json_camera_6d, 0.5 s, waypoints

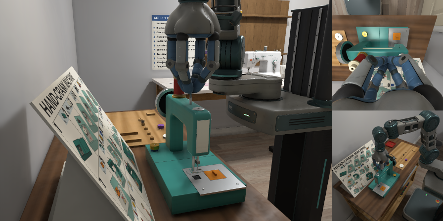R 53 -57 541, 0 97 26, -49 22 -84, 2, tips 0 -10 159, 11 0 158, 0 11 159, -11 0 158. Base. Camera 324, 0 -97 -26
{"arm": {"position": [0.053, -0.057, 0.541], "rotation": [0.872, 0.128, -0.473, -0.490, 0.225, -0.842], "gripper": 0.002, "thumb": [0.000, -0.010, 0.159], "index": [0.011, 0.000, 0.158], "middle": [0.000, 0.011, 0.159], "ring": [-0.011, 0.000, 0.158]}, "base": [0.000, 0.000, 0.000]}

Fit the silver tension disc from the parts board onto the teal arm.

{"arm": {"position": [0.053, -0.043, 0.545], "rotation": [0.872, 0.129, -0.473, -0.490, 0.222, -0.843], "gripper": 0.000, "thumb": [0.000, 0.003, 0.153], "index": [-0.003, 0.000, 0.151], "middle": [0.000, -0.006, 0.151], "ring": [0.003, 0.000, 0.151]}, "base": [0.000, 0.000, 0.000]}
